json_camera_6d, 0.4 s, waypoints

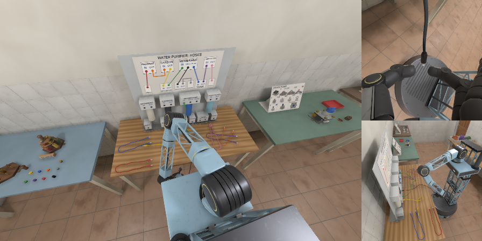R 52 533 1105, 63 30 71, 66 26 -70, 25, tips 0 -25 158, 30 125 157, 0 23 160, -30 125 157. Base. Head -16 50. Camera 1892, 0 -64 -77
{"arm": {"position": [0.052, 0.533, 1.105], "rotation": [0.398, -0.917, 0.032, 0.664, 0.264, -0.700], "gripper": 0.025, "thumb": [0.000, -0.025, 0.158], "index": [0.030, 0.125, 0.157], "middle": [0.000, 0.023, 0.160], "ring": [-0.030, 0.125, 0.157]}, "base": [0.000, 0.000, 0.000], "head": [-0.279, 0.873]}

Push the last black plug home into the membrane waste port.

{"arm": {"position": [0.072, 0.521, 1.113], "rotation": [0.476, -0.879, 0.022, 0.518, 0.260, -0.815], "gripper": 0.025, "thumb": [0.000, -0.025, 0.158], "index": [0.030, 0.125, 0.157], "middle": [0.000, 0.023, 0.160], "ring": [-0.030, 0.124, 0.157]}, "base": [0.000, 0.000, 0.000], "head": [-0.278, 0.872]}
